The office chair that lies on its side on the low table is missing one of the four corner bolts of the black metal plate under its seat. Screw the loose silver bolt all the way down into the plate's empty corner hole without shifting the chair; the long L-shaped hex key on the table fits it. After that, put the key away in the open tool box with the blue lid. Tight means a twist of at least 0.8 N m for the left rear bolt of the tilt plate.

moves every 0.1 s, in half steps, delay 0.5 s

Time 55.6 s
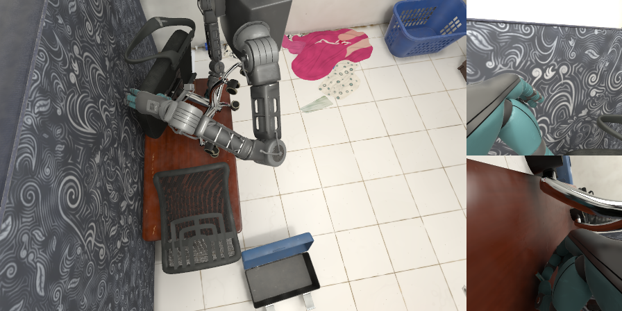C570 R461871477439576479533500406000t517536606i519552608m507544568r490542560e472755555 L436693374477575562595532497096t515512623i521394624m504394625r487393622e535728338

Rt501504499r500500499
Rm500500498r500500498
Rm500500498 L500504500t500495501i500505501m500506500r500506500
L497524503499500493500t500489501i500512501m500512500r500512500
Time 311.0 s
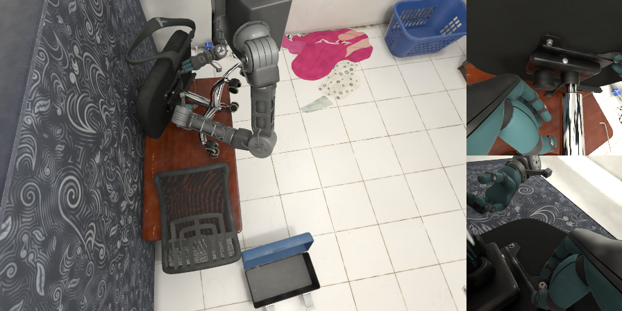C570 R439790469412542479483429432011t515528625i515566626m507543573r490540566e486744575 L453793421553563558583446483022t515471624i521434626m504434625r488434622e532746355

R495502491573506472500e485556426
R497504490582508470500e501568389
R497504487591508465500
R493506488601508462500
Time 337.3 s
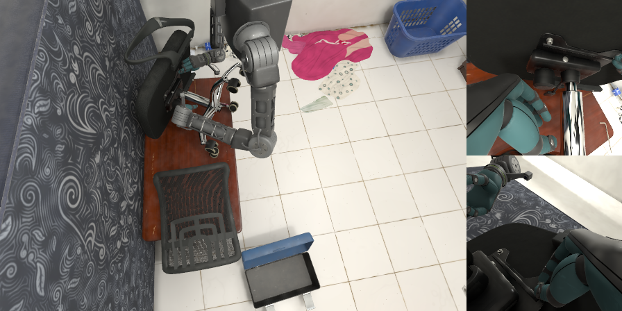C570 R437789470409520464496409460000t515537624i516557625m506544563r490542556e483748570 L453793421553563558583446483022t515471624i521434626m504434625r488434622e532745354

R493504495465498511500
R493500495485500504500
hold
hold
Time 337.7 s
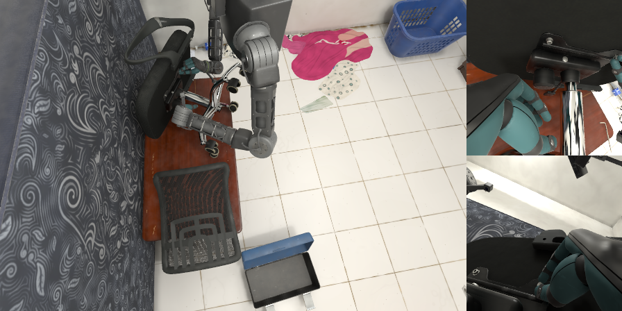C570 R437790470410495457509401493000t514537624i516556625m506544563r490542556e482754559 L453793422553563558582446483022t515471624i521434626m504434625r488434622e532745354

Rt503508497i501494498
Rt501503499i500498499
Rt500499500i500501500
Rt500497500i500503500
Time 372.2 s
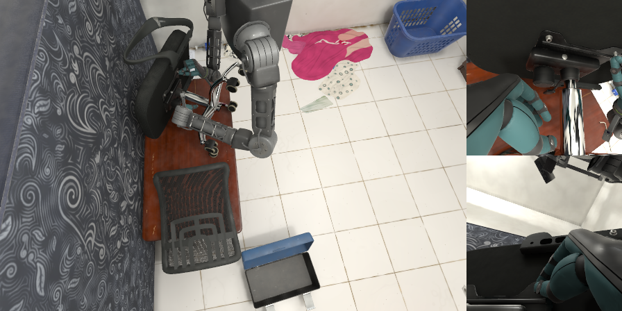C570 R437790470412480458515402514000t517542624i517551625m507543572r490540565e481759547 L453793421553563558582446483022t515471624i521434626m504434625r488434622e532745355

Ri499507498
Rt499499500i500500499
hold
hold
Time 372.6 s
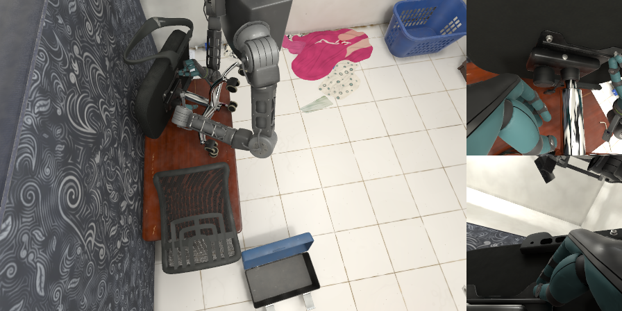C570 R437790470411480458515402514002t515533624i516558627m507543574r490540565e481759547 L453793421553563558582446483022t515471624i521434626m504434625r488434622e532745355

hold
Rt500501499
hold
hold
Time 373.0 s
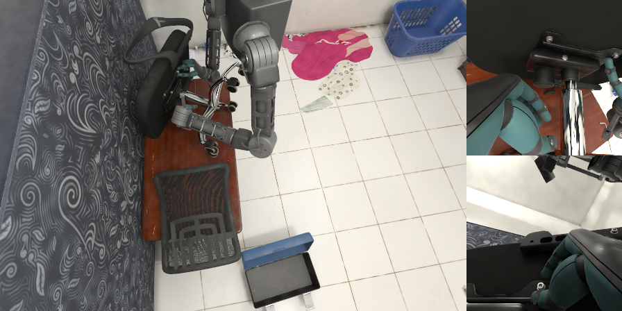C570 R436790470411480458515402514012t515528625i515567625m507543574r490540566e481759547 L453793421553563558583446483022t515471624i521434626m504434625r488434622e532745355

hold
R497500500
R494502500t499502500
R497502500
R502500499506502498500
R504494499537504488500
R504490499570508475500
R505488503594510466500t500500501
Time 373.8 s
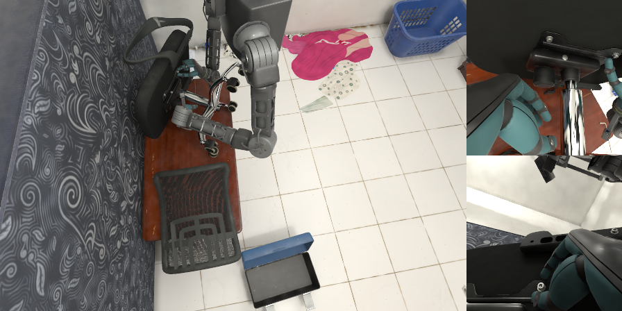C570 R436790470411480458515402514011t515528624i515565625m507543574r490540566e481759547 L453793421553563558583446483022t515471624i521434626m504434625r488434622e532745355

R503488500603510461500
R502488493597508463500t500499500
R501488489582504470500
R502492490570504475500e552474527
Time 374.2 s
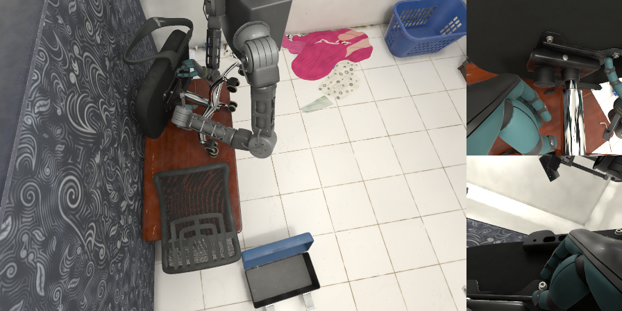C570 R436790469410487458512401505010t515529624i515565625m507543574r490540566e481757551 L453793421553563557583446483022t515471624i521434626m504434625r488434622e532745355

R500494494564504477500e563490507
R500494494562506477500
R499494493560506478500e519516479
R498496491559506480500e473528471
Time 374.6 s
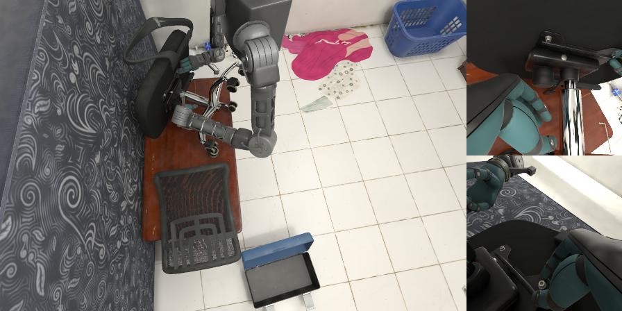C570 R436790470410534473486419443010t515529625i515565625m507543574r490540566e485744574 L453793422553563558583446483022t515471624i521434626m504434625r488434622e532745355

R495498491563504479500e461542454
R494502492573506472500e484558422
R498502491582508468500e499570386
R495504488593508464500
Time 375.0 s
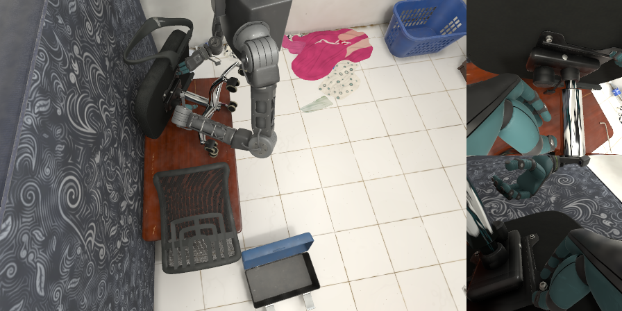C570 R436789470418557498472457414010t515529624i515565625m507543574r490540566e496741577 L453793422553563558582446483022t515471624i521434626m504434625r488434622e532746354

R491508489603508461500
R492504491584508469500
R495502497546504483500
hold
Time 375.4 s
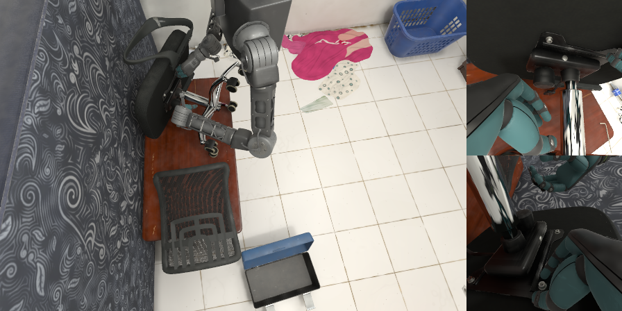C570 R435789469428562529465503407010t515529624i515565625m507543574r490540566e492749567 L453793422553563558583446483022t515471624i521434626m504434625r488434622e532746354

hold
Rt500501500i499502501
Rt500505500i500498501
R497500503i500498501
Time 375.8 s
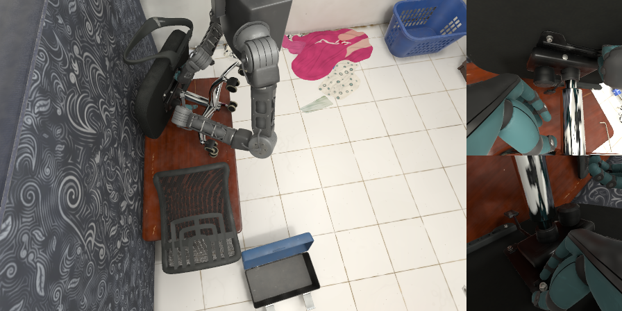C570 R435789468444546569468565431009t515529624i515563625m507543574r490540566e489762537 L453793421553563557583446483022t515471624i521434626m504434625r488434622e532745355

Rt500504500i500497500
Rt500504500i500495500
Rt500504500
Ri500501500
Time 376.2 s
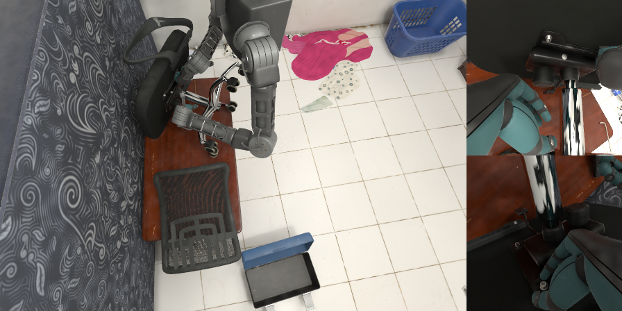C570 R435789469446543572470570435009t515529624i515563625m507543574r490540566e489762534 L453793421553563558583446483022t515471624i521434626m504434625r488434622e532745354

Rt500504500
Rt500504500
Ri500501500
Rt499501499i500498499
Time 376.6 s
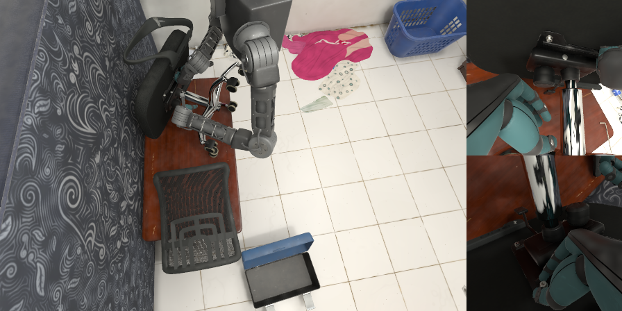C570 R435789469446543572469570435002t515534624i516560625m507543574r490540566e489762534 L453793421553563558583446483022t515471624i521434626m504434625r488434622e532745355

Rt500505498i501493498m500500499r500500499
Rt500509497i502489497m500500497r500500497
Rt500510497i502489497
Rm500500497r500500497
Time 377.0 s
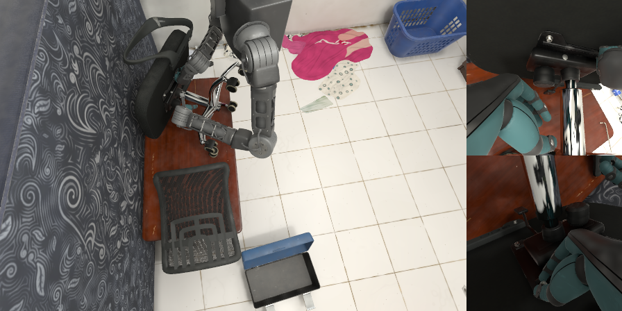C570 R435789469446543572469570435000t516538625i516560625m507543574r490540566e489762534 L453793421553563558583446483022t515471624i521434626m504434625r488434622e532745355

Rt500510497m500500497r500500497
Rt500506498i501493498m500500497
R500498500485500504500t499503499i500496499m500500497r500500497
R501496502465498514500m500500497r500501498
R502494506450496518500
R502496509444494521500m500501499
R501496507444494521500
R501498507444494521500t501505498i501494498r500501500
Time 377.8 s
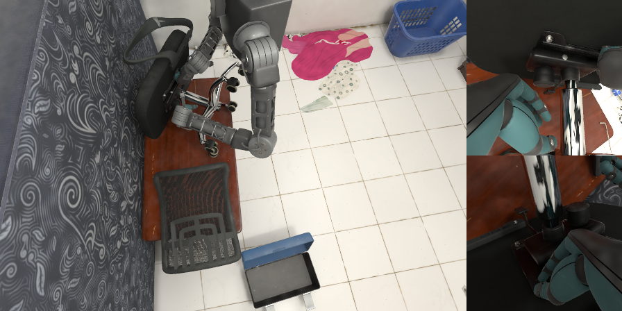C570 R435789469446543572469570435000t516539624i516558625m507543569r490540561e489762534 L453793421553563558583446483022t515471624i521434626m504434625r488434622e532745354

R501498507444494521500t501504499i501495498
R501498507443494522500i501494498
R501500507443494522500i500495498e494450573
R501500507444494521500t500505498i500494498
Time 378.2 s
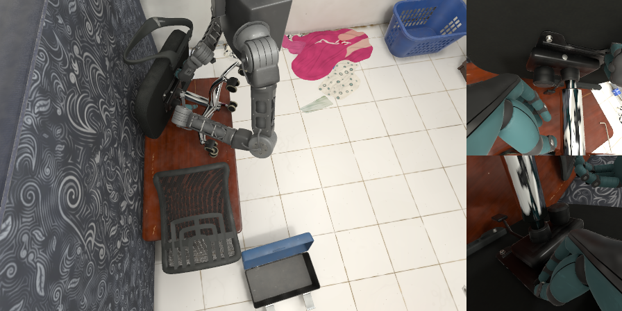C570 R435789469439556556465544417000t515539624i516559626m507544567r490541559e492758549 L453793421553563558583446483022t515471624i521434626m504434625r488434622e532745355

R499502508444494521500t500507498i501493498m500500499r500500499
R501504507444494521500t500508497i501492498m500500498r500500498e489472533
R500504506444496521500t500509497i501491497m500500497r500501498
R498504504443496522500t501509497i502489497r500501498
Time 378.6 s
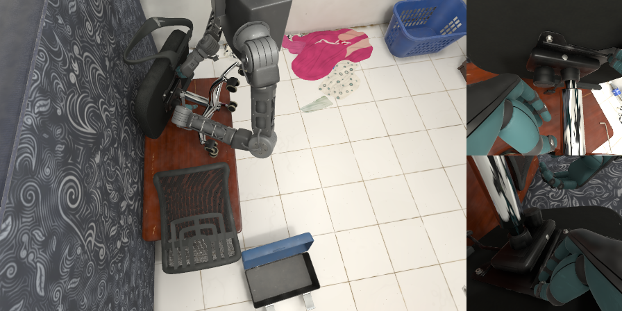C570 R435789470428563529465503406000t516539624i516559625m507544567r490542559e493749567 L453793421553563558583446483022t515471624i521434626m504434625r488434622e532745354

R500504506443494522500t502510497i502489496m500500498
R500504506443494522500
R498504504443494519500
R500506503443494519500
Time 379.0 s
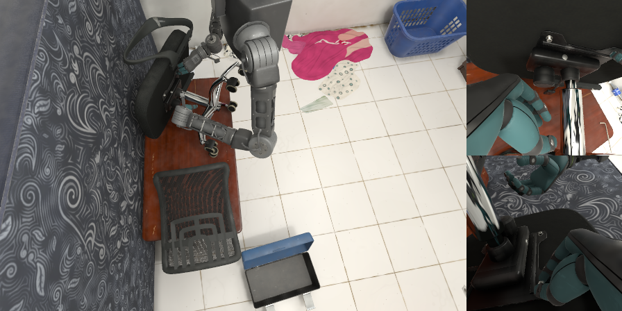C570 R435789470419558501472462412000t515539624i516559625m507545566r490542558e491741577 L453793421553563558583446483022t515471624i521434626m504434625r488434622e532745354

R500506503443494522500
R498506501443494522500
R498506501443494519500
R497506500443496519500t501510497i501492498r500500499
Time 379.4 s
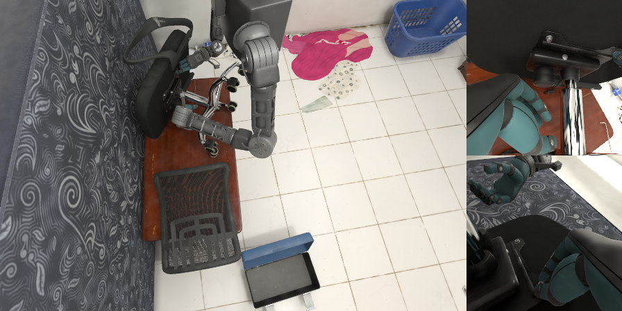C570 R435789470412541478483428433000t516539624i516559625m507545563r490543556e486742577 L453793421553563558583446483022t515471624i521434626m504434625r488434622e532745354

R494508500443496519500t501511496i501491497
R493508498444496521500
R493504498458496515500
hold
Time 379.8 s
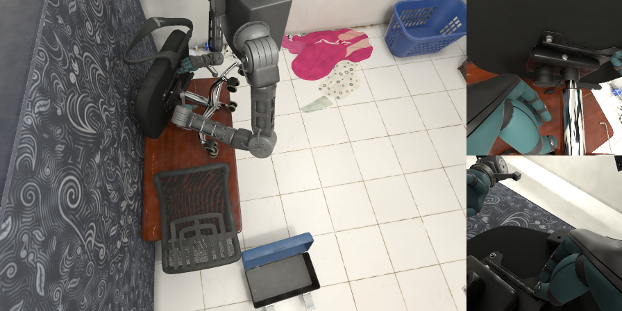C570 R435790470409515462498406466000t516538624i516558625m507545563r490543556e483749568 L453793421553563557583446483022t515471624i521434626m504434625r488434622e532746354

hold
hold
Rt501507498i500497499r500500501
Rt500503499i500499500
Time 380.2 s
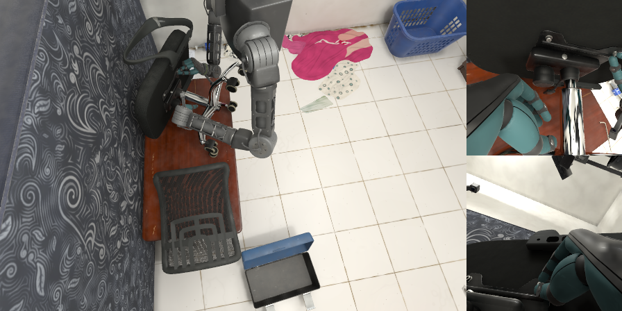C570 R436790471411486457513401505000t515539624i516557625m507545563r490543555e481757552 L453793421553563557582446483022t515471624i521434626m504434625r488434622e532746354

Rt499498500i500501500r500500499
R490500501500504500500t498494501i500503500r500500499
Rt497492501i499505500
R490500501t497487501i499508500m500500502r500499503
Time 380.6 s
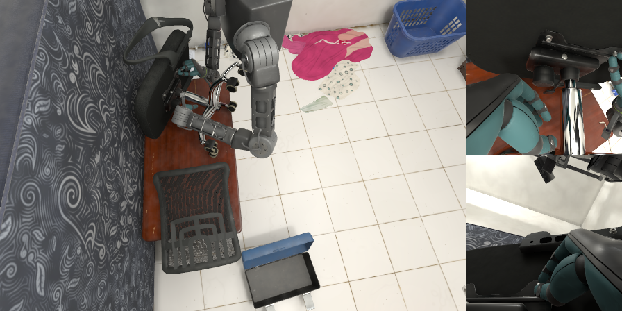C570 R436790470412480457516402514000t516539624i516556624m507545563r490543555e480759548 L453793421553563558582446483022t515471624i521434626m504434625r488434622e532746354

Rt497489501i499509501m500500504r500497506
Rt497488501i499504501m500497506r500497507
Rt497488502m499499507r500498506
R497502500t497488501m499500504r500500505
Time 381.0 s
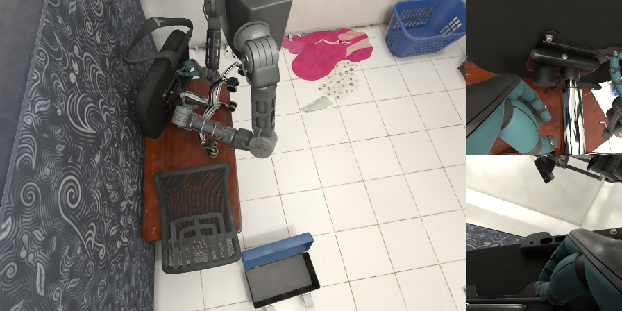C570 R436790470412479457516402514000t518541623i516557624m507545563r490543555e481759547 L453793421553563558582446483022t515471624i521434626m504434625r488434622e532745354

R500502500t496487502i500499500m499501504
R502500499525504489500t496487502m500500502
R504492499559506477500t499500501m500500502r500500501
R507490502587508466500t501504500m500500502
